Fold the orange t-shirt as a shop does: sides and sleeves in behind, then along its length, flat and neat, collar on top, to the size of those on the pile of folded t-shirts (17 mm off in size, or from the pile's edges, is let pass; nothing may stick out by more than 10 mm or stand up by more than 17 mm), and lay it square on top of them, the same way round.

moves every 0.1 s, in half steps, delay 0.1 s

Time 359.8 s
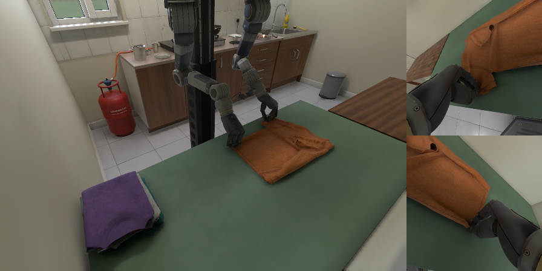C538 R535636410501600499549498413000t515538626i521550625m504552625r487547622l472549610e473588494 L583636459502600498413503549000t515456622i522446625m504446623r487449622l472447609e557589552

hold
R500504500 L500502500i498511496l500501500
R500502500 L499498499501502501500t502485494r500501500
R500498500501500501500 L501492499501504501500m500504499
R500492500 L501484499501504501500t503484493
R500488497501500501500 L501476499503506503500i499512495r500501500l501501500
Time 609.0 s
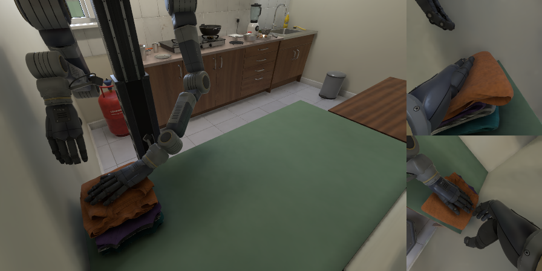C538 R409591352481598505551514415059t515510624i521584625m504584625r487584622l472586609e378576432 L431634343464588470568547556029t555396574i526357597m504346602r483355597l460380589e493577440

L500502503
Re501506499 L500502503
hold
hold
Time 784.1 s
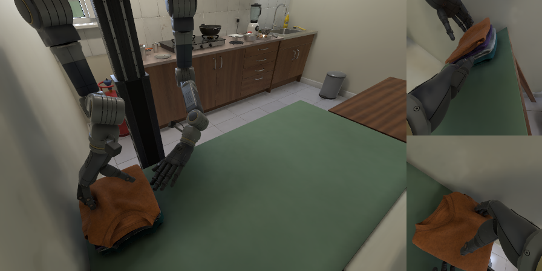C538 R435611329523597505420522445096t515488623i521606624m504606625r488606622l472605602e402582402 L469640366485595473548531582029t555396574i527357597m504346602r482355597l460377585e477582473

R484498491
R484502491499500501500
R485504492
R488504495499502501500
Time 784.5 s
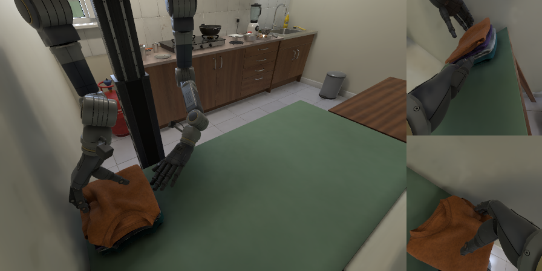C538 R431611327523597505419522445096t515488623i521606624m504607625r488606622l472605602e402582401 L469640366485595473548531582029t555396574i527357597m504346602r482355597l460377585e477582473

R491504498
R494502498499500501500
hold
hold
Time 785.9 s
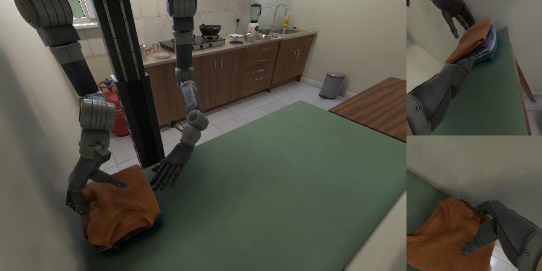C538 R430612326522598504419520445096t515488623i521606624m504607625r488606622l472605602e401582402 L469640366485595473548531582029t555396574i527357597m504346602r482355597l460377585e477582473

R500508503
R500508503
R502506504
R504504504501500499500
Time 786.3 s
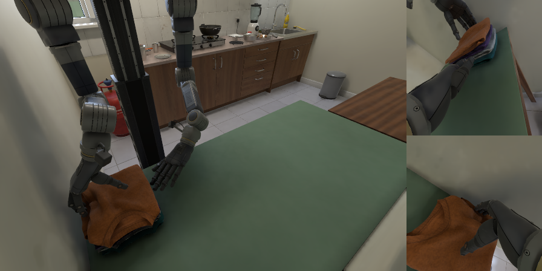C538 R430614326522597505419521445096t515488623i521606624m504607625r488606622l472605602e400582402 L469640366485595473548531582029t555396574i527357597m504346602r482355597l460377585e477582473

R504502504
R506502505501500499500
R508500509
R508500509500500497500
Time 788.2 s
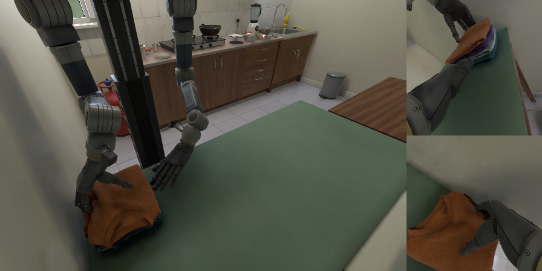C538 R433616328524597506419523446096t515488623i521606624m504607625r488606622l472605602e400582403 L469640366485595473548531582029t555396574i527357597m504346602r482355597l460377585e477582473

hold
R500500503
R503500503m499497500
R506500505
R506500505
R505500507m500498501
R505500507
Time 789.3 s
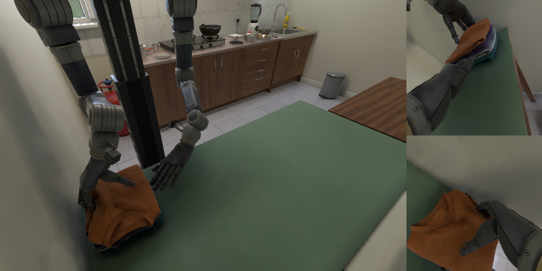C538 R434616329524597506419523446096t515488623i521606624m504607625r488606622l472605602e400582403 L469640366485595473548531582029t555396574i527357597m504346602r482355597l460377585e477582473

hold
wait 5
R500502503
hold
R502500504
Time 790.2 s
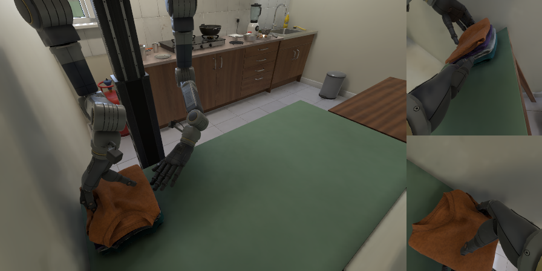C538 R435616329524597506419523446096t515488623i521606624m504607625r488606622l472605602e400582402 L469640366485595473548531582029t555396574i527357597m504346602r482355597l460377585e477582473

R503500505
R506500505
R506500505
R506500505
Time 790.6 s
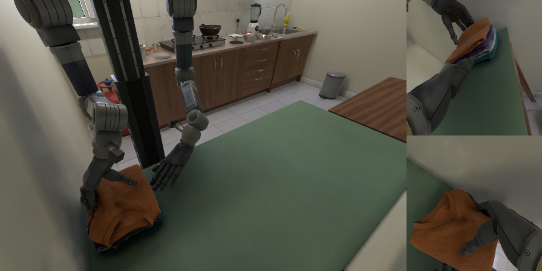C538 R436616330524597506419523446096t515488623i521606624m504607625r488606622l472605602e400582403 L469640366485595473548531582029t555396574i527357597m504346602r482355597l460377585e477582473

R503500505
R503500505
R504500504m500497500
R506500505
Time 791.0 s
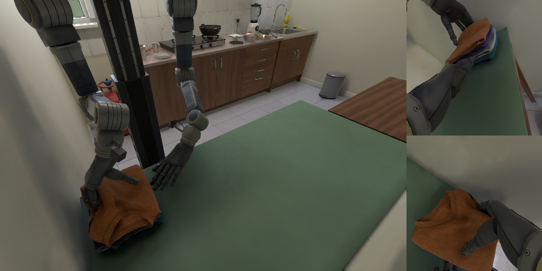C538 R437616331524597506419523446096t515488623i521606624m504606625r488606622l472605602e400582403 L469640366485595473548531582029t555396574i527357597m504346602r482355597l460377585e477582473

hold
R502500504
hold
hold
Rm500499501
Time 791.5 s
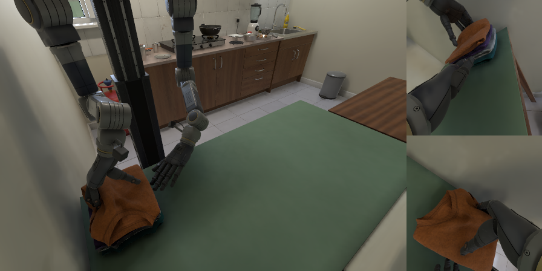C538 R438616331524597506419523446096t515488623i521606624m504605626r488606622l472605602e400582403 L469640366485595473548531582029t555396574i527357597m504346602r482355597l460377585e477582473

hold
Rm500500501
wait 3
R500496500
R497490500500500500500m500500499
R496484499
R494482498m500501499
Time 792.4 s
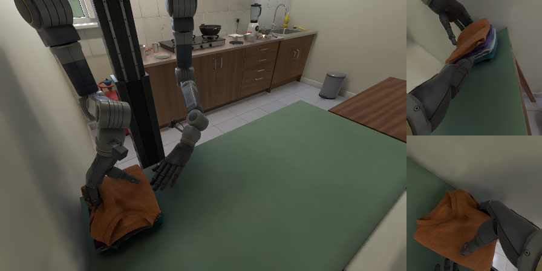C538 R437614331524597506419523446096t515488623i521606624m504605626r488606622l472605602e401582402 L469640366485595473548531582029t555396574i527357597m504346602r482355597l460377585e477582473

R493482496m500501500
R487484494
R485484492
R485484492
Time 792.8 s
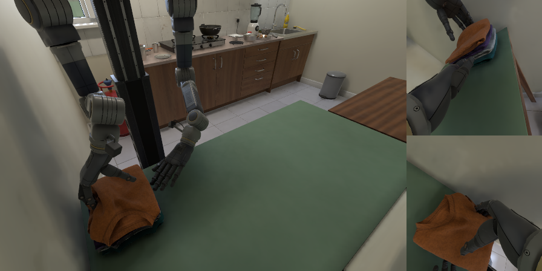C538 R435611330524597506419523446096t515488623i521606624m504606625r488606622l472605602e402582402 L469640366485595473548531582029t555396574i527357597m504346602r482355597l460377585e477582473

R485482492499498501500
R487482494
R488482495499500501500
R491482495
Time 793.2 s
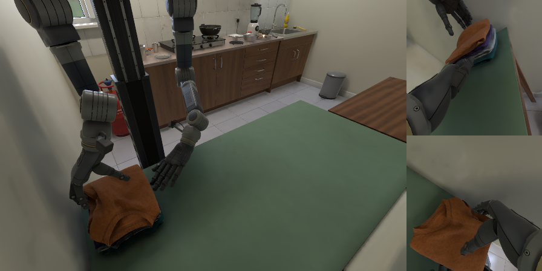C538 R432607328523597506420523445096t515488623i521606624m504606625r488606622l472605602e402582401 L469640366485595473548531582029t555396574i527357597m504346602r482355597l460377585e477582473

R493484496499500501500
R496490499
R497492500
hold
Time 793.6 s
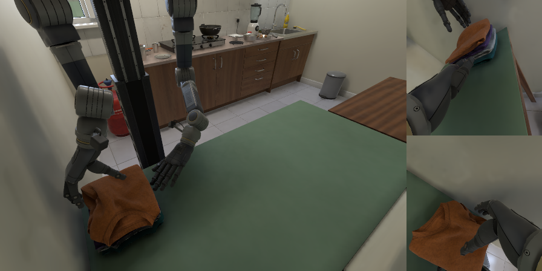C538 R431604327523597505419522445096t515488623i521606624m504606625r488606622l472605602e403582400 L469640366485595473548531582029t555396574i527357597m504346602r482355597l460377585e477582473

hold
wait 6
R501500501500502500500
R504502501500504500500
R509504502500504500500
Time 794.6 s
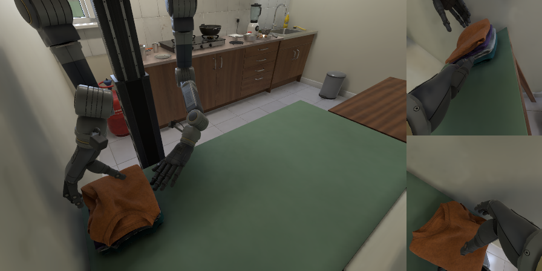C538 R431604326523597505419522446096t515488623i521606624m504606625r488606622l472605602e404582400 L469640366485595473548531582029t555396574i527357597m504346602r482355597l460377585e477582473

R513506501499506499500
R516508500499508499500
R516508500500508500500
R517510499500508500500
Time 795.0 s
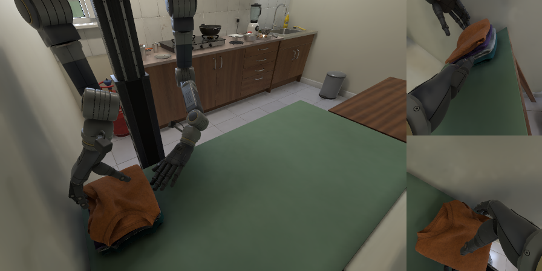C538 R435606326523597503416522450096t515488623i521606624m504606625r488606622l472605602e405581399 L469640366485595473548531582029t555396574i527357597m504346602r482355597l460377585e477582473

R517510499500510497500
R516508500500508497500
R513506501499506499500
R508504499499504499500
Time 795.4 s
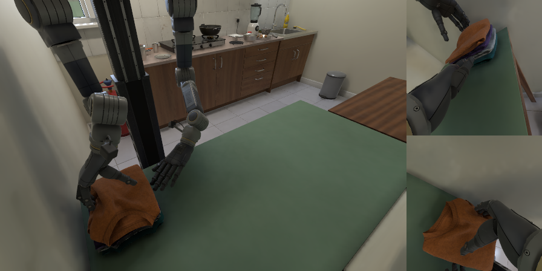C538 R438608326525597502414523455096t515488623i521606624m504606625r488606622l472605602e408581398 L469640366485595473548531582029t555396574i527357597m504346602r482355597l460377585e477582473

R504502501500504500500
R501500501
hold
hold
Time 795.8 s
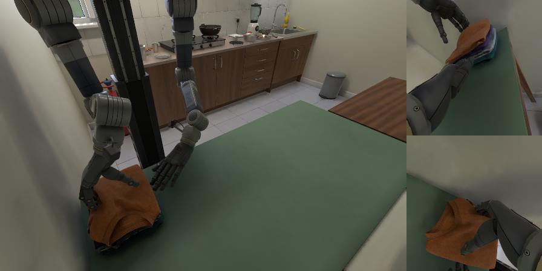C538 R439609325525597501413523457096t515488623i521606624m504606625r488606622l472605602e409580397 L469640366485595473548531582029t555396574i527357597m504346602r482355597l460377585e477582473

hold
R500504503
R500508503
R499508501
R499508501
R499510501
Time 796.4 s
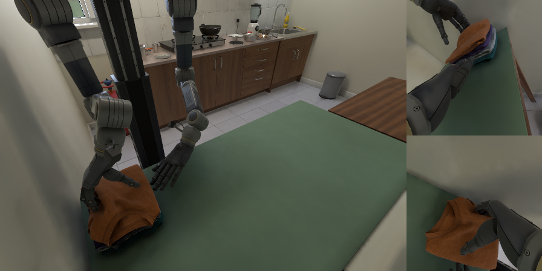C538 R440610325525597501413523457096t515488623i521606624m504606625r488606622l472605602e408581398 L469640366485595473548531582029t555396574i527357597m504346602r482355597l460377585e477582473

R499510501
R499508501
R499508501
R500508503
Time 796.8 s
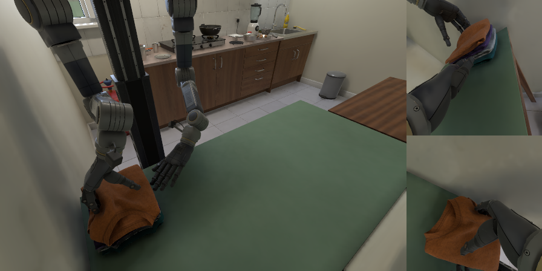C538 R439612325525597501413523457096t515488623i521606624m504606625r488606622l472605602e407581398 L469640366485595473548531582029t555396574i527357597m504346602r482355597l460377585e477582473

R500508503
R499510501
R499510501
R499510501
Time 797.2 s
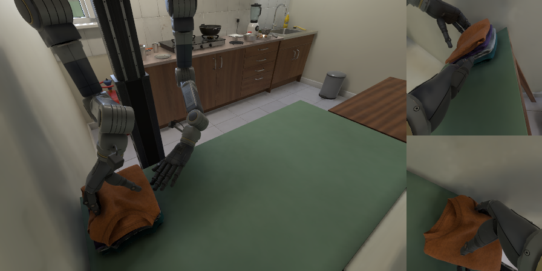C538 R440615325524597501413522457096t515488623i521606624m504606625r488607622l472605602e407581398 L469640366485595473548531582029t555396574i527357597m504346602r482355597l460377585e477582473

R499510501
R499500501
Rr500501500
hold
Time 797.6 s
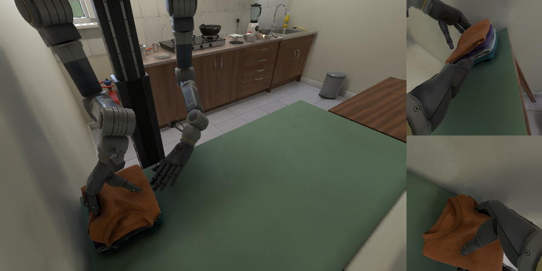C538 R439615326524597501412522457096t515488623i521606624m504606625r488606622l472605602e407581399 L469640366485595473548531582029t555396574i527357597m504346602r482355597l460377585e477582473

R499500501
hold
Ri500499500m500501500
Ri500498500
Ri500496501
Ri499496502
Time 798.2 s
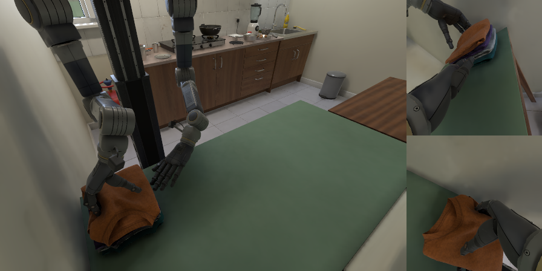C538 R439615325524597501413522457096t515488623i521604624m504606625r488607622l472605602e407581399 L469640366485595473548531582029t555396574i527357597m504346602r482355597l460377585e477582473

Ri499495502r500499500
R497502500i499494502
R496502499i500495501m499501501
R496502499
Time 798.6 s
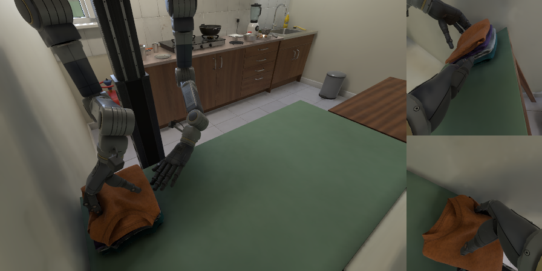C538 R439616325524597501413522457096t515488623i520600626m504606625r488606622l472605602e407581399 L469640366485595473548531582029t555396574i527357597m504346602r482355597l460377585e477582473

R496500499r500501500
R496502499m500501500
R494502498
R494502498
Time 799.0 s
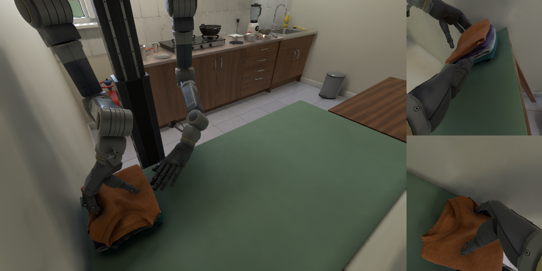C538 R438616325524597501412522457096t515488623i520598626m503606626r488607622l472605602e406581398 L469640366485595473548531582029t555396574i527357597m504346602r482355597l460377585e477582473

R494502498m500502499
R494502498m501502499
R494502498
R494502498m501503499
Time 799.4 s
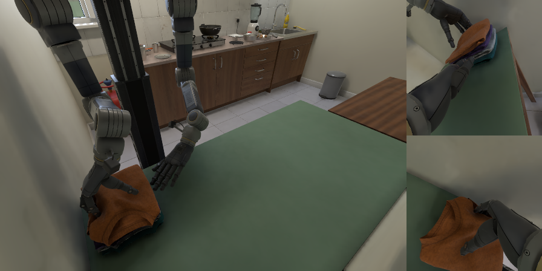C538 R437616324524597501413522457096t515488623i521597626m504605625r488607622l472605602e406581398 L469640366485595473548531582029t555396574i527357597m504346602r482355597l460377585e477582473

R494502498
R494502498
Rm500503500
Ri501501500
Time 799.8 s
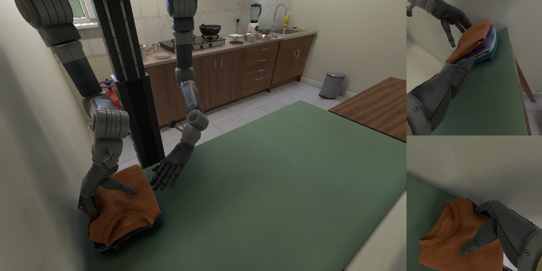C538 R437616324524597501413522457096t515488623i521596626m504606625r488607622l472605602e406581398 L470640366485595473548531582029t555396574i527357597m504346602r482355597l460377585e477582473

hold
Ri500502500m500504500
hold
Ri500501499
Ri500501499
Ri500502499
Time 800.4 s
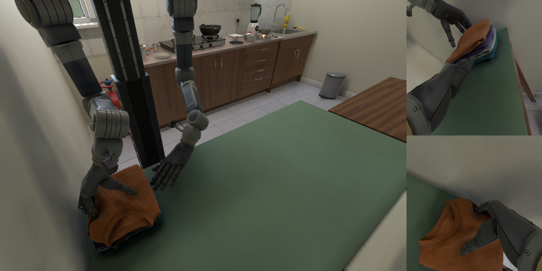C538 R437616324524597501412522457096t515488623i521598626m504606626r488607622l472605602e406581398 L470640366485595473548531582029t555396574i527357597m504346602r482355597l460377585e477582473

Rm500504499
R497500500
R497498500500500497500
R500492500i500499500
R503486503m500503500
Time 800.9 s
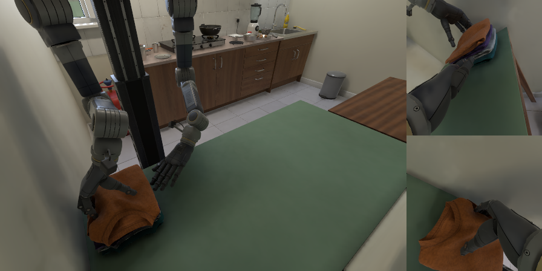C538 R436616323525597501413523457096t515488623i521599626m504608625r488607622l472605602e406581398 L469640366485595473548531582029t555396574i527357597m504346602r482355597l460377585e477582473

R502480504i500503500m500501500
R502478504i500506499m500498500
R500476503500498500500i500506498m500497500
R497476503500496500500i500503499
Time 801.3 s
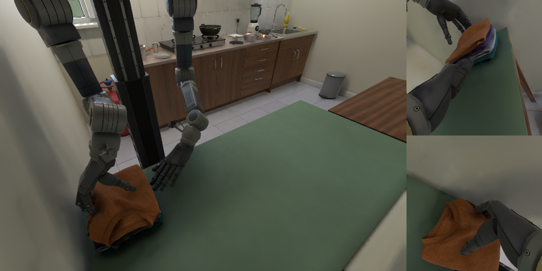C538 R437611324525597501413523457096t515488623i521604625m504608625r488607622l472605602e407581398 L469640366485595473548531582029t555396574i527357597m504346602r482355597l460377585e477582473

R495476503500494500500
R495476503500492500500
R492478503500492503500
R489478504500494503500
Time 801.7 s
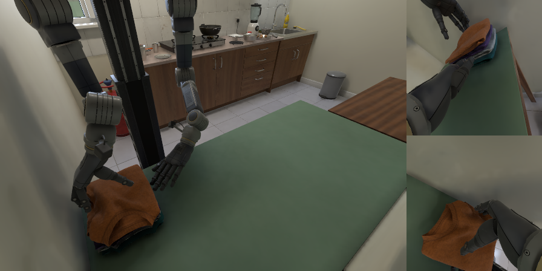C538 R436606324525597502415523452096t515488623i521606624m504607625r488607622l472605602e407581397 L469640366485595473548531582029t555396574i527357597m504346602r482355597l460377585e477582473

R488480505500494500500
R489482504500494500500
R490486505
R492490503501498501500
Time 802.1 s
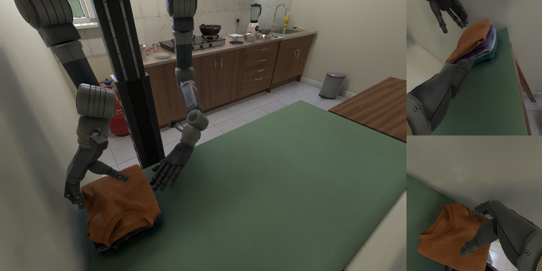C538 R434602325524597503417522449096t515488623i521606624m504607625r488607622l472605602e407581397 L469640366485595473548531582029t555396574i527357597m504346602r482355597l460377585e477582473

R496496502500498500500
R499498501
hold
hold
